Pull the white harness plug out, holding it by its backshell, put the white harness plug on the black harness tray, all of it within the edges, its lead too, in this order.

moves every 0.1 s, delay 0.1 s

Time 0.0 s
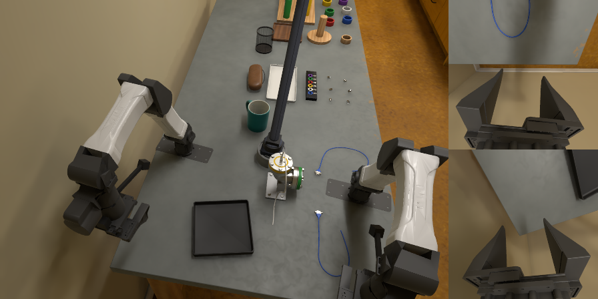C549 R441696356502600503595499468075 L581698309500600502595501469075

hold
L496497503499504500500
L490493508499510500496
L482485518497519501500
L473477530496528501496
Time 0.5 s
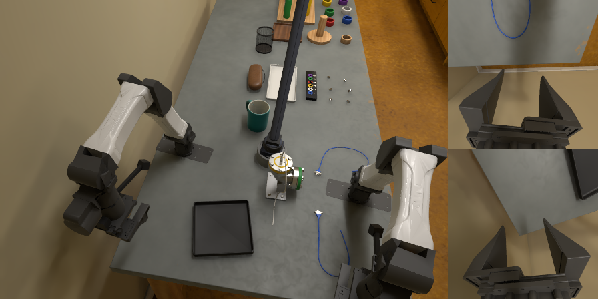C549 R441696356502600503595499468075 L579697310500600501592501462071

L469471538494536501500
L468471541494541501497
L471474543494543501500
L475478545495543501497
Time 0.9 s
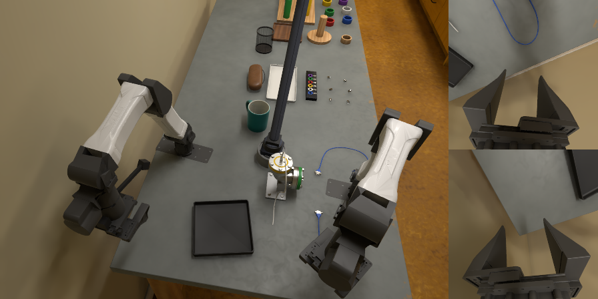C549 R441696356502600503595499468075 L566688324496600495565499424064

L479480547495543500500
L482482546494543500496
L484484545494543500500
L486485544495543500497
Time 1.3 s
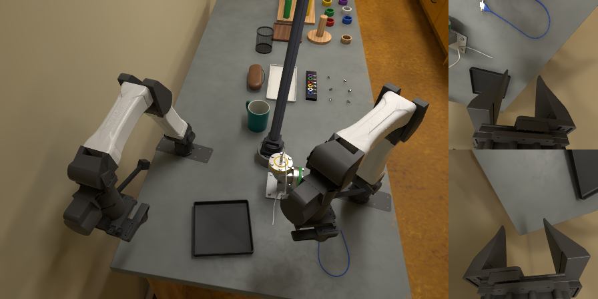C549 R441696356502600503595499468075 L557681341491599492515493401057

L487486543495544500500
L488488543495544500497
L489490543495543500500
L490491542494543500496
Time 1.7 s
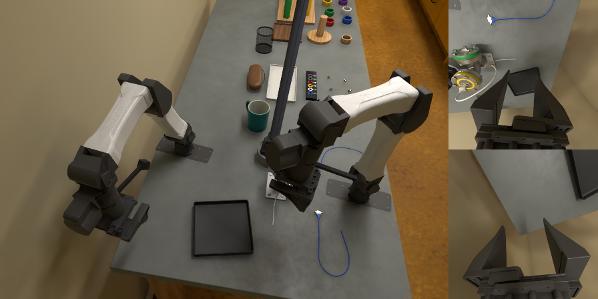C549 R441696356502600503595499468075 L550676357485599493460487409051

L491492541494543500500
L493493542494544500497
L493494543495544500500
L494494544494543499497
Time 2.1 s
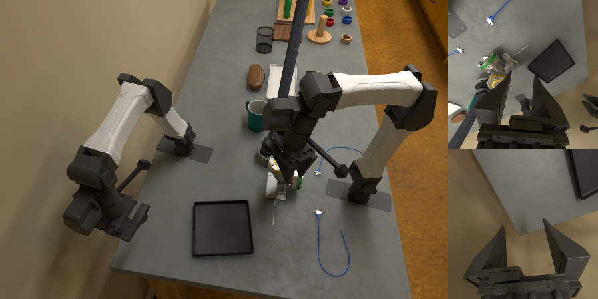C549 R441696356502600503595499468075 L545673373480598496418481446044

L495495542494541500500
L497496541495539500500
L499497534496532500500
L500499526497524499500
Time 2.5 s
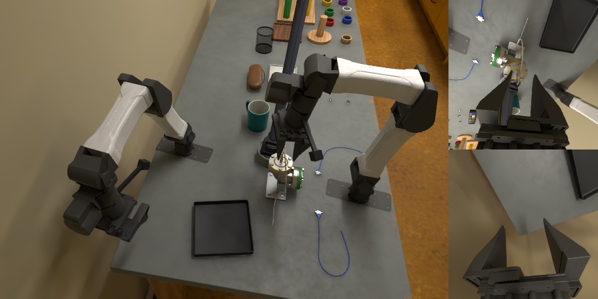C549 R441696356502600503595499468075 L542672389479598501402479494041

L501500516498514499500
L503500507498507500500
hold
hold
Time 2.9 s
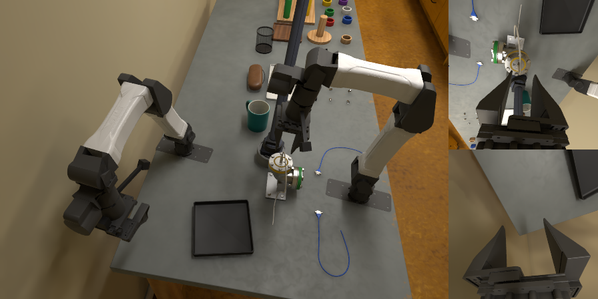C549 R441696356502600503595499468075 L542671394479598502403479510041

L502501501500501499496
L502505506499501496500
L502511511499501493500
L501518511499501491500
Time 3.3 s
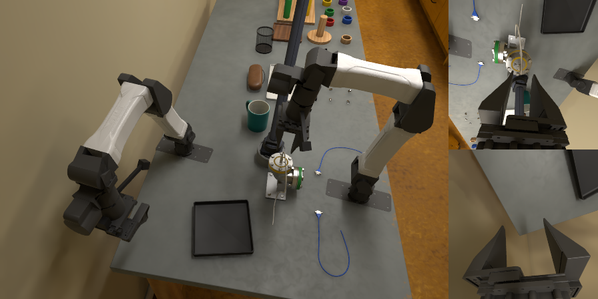C549 R441696356502600503595499468075 L543672395482598502402481511037

L500522508499500490496
L501524505500499491500
L501524503500499492500
L501521502
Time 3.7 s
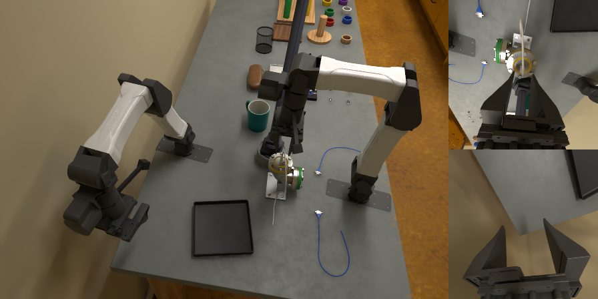C549 R441696356502600503595499468075 L543679398492600501401492511033

L501518501
L501513500
L500508501500500499500
hold
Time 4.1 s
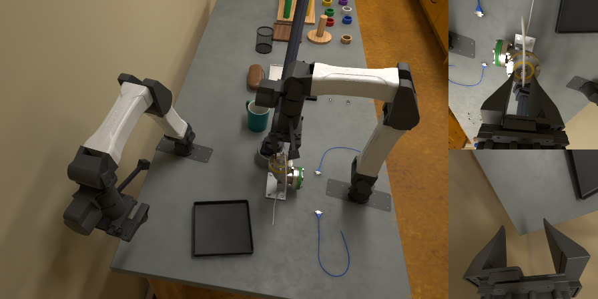C549 R441696356502600503595499468075 L543684398495600501401494511033

hold
L501503500500500499467
hold
hold
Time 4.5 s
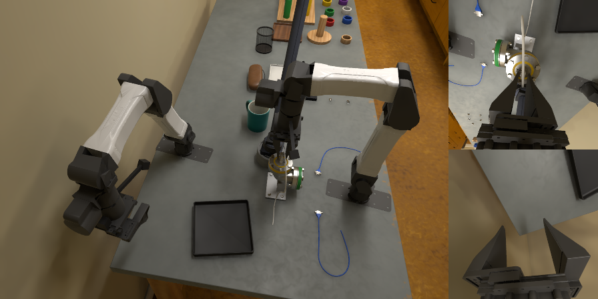C549 R441696356502600503595499468075 L543684398494600500401494511008

hold
L500502501
L500497500
L500492499
L499486501
L498481501
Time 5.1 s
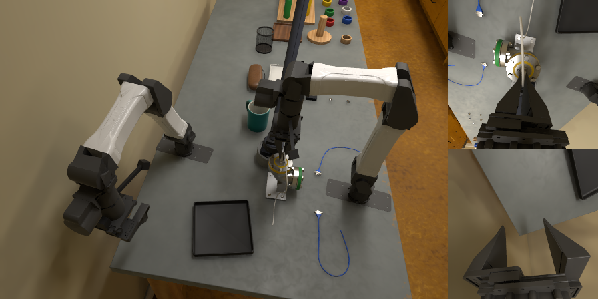C549 R441696356502600503595499468075 L543684398496600500401496511006

L498476500501500504500
L498471501502500508500
L498469500502500510500
L498471500503500511500
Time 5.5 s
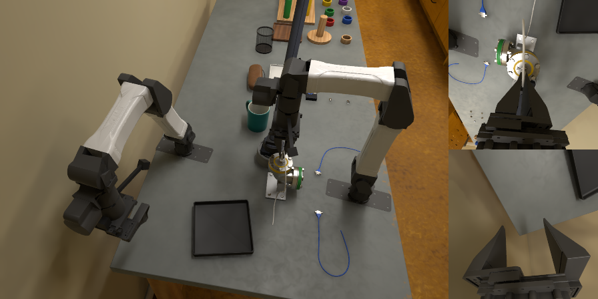C549 R441696356502600503595499468075 L542681398496600500401496511006

L502484499501500506500
hold
hold
hold
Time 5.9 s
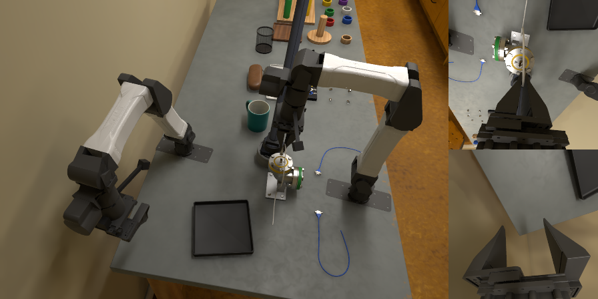C549 R441696356502600503595499468075 L542675398488599502401488511006

hold
L499488495500499504500
L496479489500499508500
L491470483501499512500
L489466477501498514500
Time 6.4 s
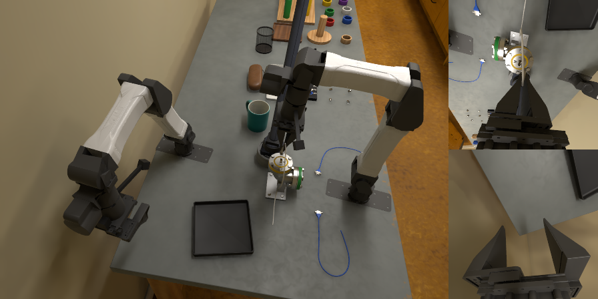C549 R441696356502600503595499468075 L541673397485599502402485510006

L486463472501498515500
L484461470501499516500
L481461468501499517500
L479462468501499518500
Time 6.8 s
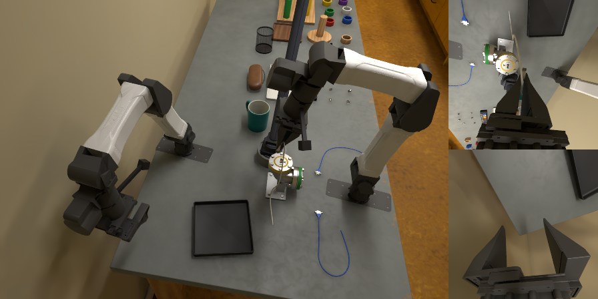C549 R441696356502600503595499468075 L536662387469595503405469508006

L478464468501499517500
L477465468502499516500
L475468470502499515500
L472475473501499513500
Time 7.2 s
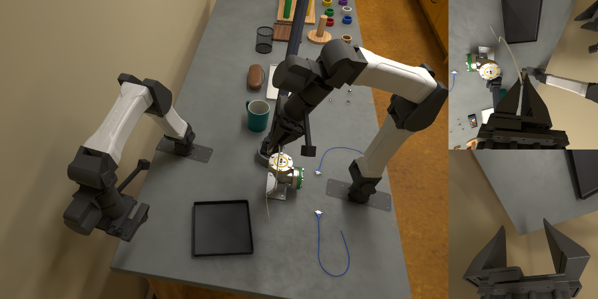C549 R441696356502600503595499468075 L529649375451587504413451505006

L471483476500499510500
L471488478500499508500
L472492481500500506500
L474494484500500505500
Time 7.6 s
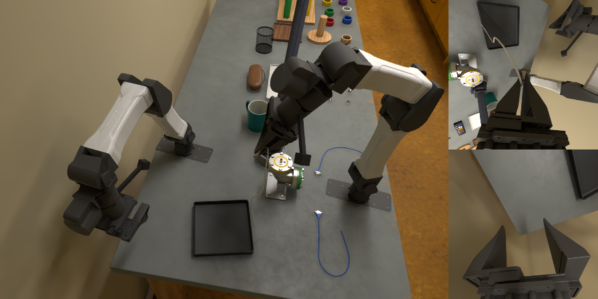C549 R441696356502600503595499468075 L519643367440580504420440503006

L478495487500500505500
L482496489
L488497492
hold
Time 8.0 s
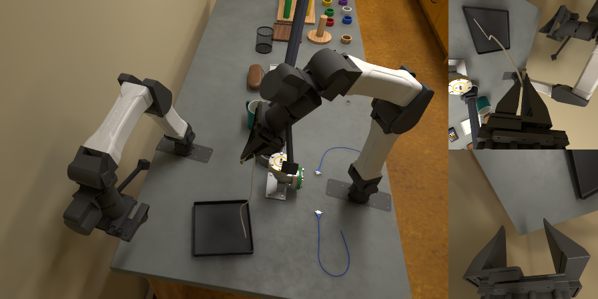C549 R441696356502600503595499468075 L512642362436577504423436503006

hold
hold
hold
hold
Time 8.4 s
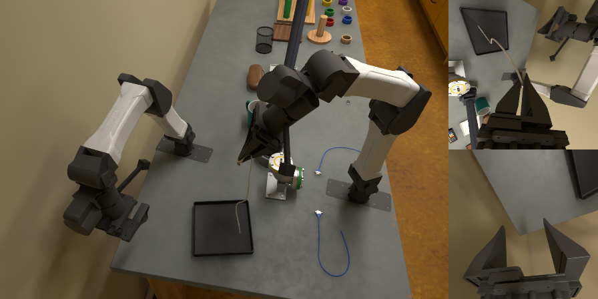C549 R441696356502600503595499468075 L511641361436577504423436503006

hold
hold
hold
hold
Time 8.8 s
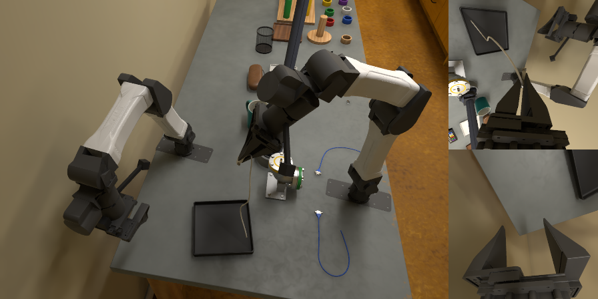C549 R441696356502600503595499468075 L511641361436577504423436503006

hold
hold
hold
hold
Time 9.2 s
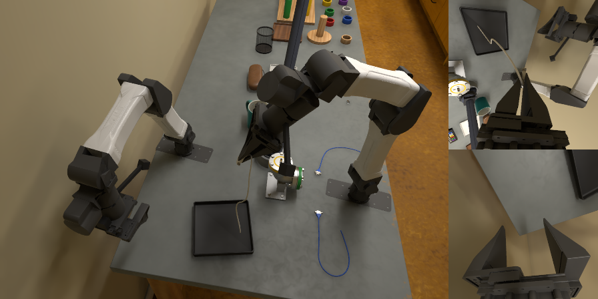C549 R441696356502600503595499468075 L511641361436577504423436503006

hold
hold
hold
hold
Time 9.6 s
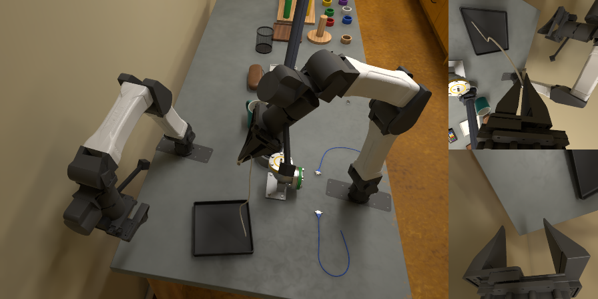C549 R441696356502600503595499468075 L511641361436577504423436503006

hold
hold
L496505497
L496512496
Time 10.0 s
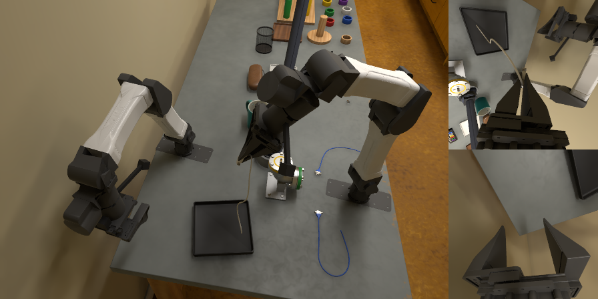C549 R441696356502600503595499468075 L511641361436577504423436503006

L498522497
L501524501
L503523508500501502500
L502521516
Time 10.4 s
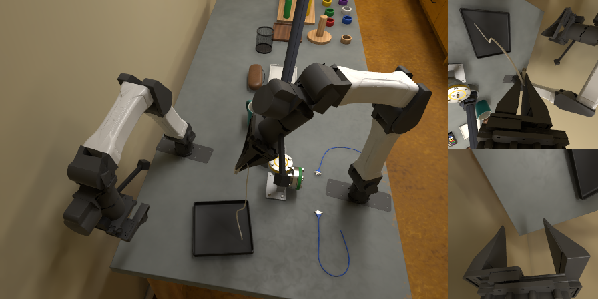C549 R441696356502600503595499468075 L509650361437577504423437503006

L501522527
L497523534500501501500
L490528530
L482532520500501500500
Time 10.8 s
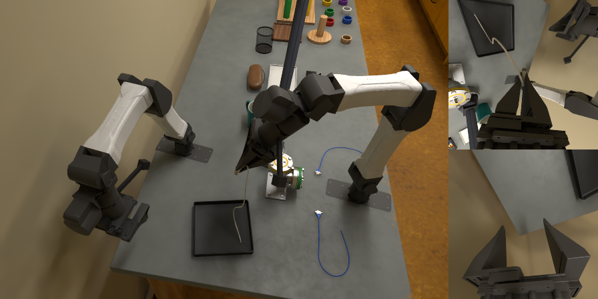C549 R441696356502600503595499468075 L509659369436577505423436503006

L476534508
L469536499500501499500
L467540494500501498500
L468544493
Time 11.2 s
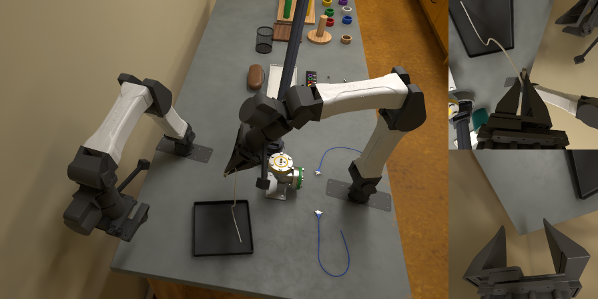C549 R441696356502600503595499468075 L501669373435576506424435504006

L476546489500501498500
L486547485500501498500
L497549482500501497500
L506550482
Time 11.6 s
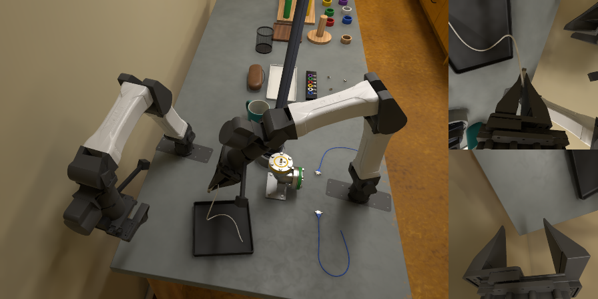C549 R441696356502600503595499468075 L492684370436577507423436505006

L512549485500501498500
L516547489
L515544494
L513541497500501498500
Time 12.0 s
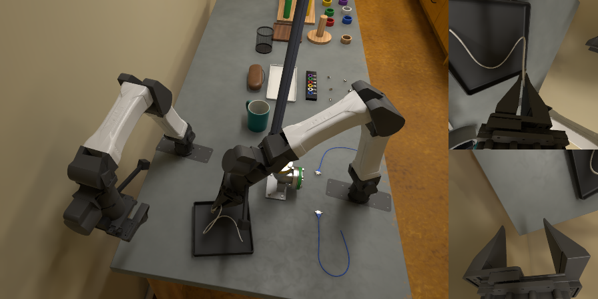C549 R441696356502600503595499468075 L495700364437578507423437506006

L511535498
L510530498
L508526498
L507522498
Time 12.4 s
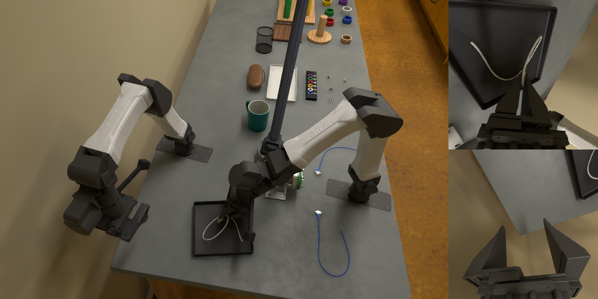C549 R441696356502600503595499468075 L499712364438578507422438507006

L505516499
L504510499
hold
hold
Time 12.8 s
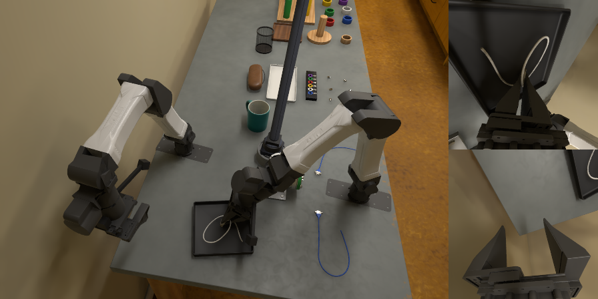C549 R441696356502600503595499468075 L500716363438578507422438507006

L502504500501500499511
L503501500501500499512
L504497499
L505493499500501499520
L508488499
L510482497500500500520
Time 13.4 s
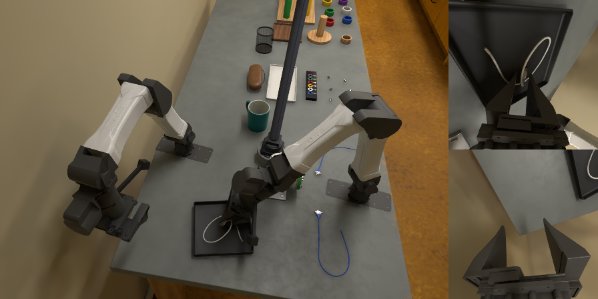C549 R441696356502600503595499468075 L501716363439579507421439507026

L512479497500500497500
L513478497499500494514
L511475498498500491500
L508471497498500489500
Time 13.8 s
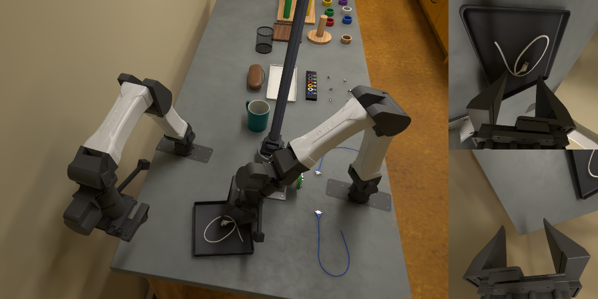C549 R441696356502600503595499468075 L506711363445583507417445507058

L505464496497500487500
L503461497497500487500
L501466499497500488500
L502476502498501490503
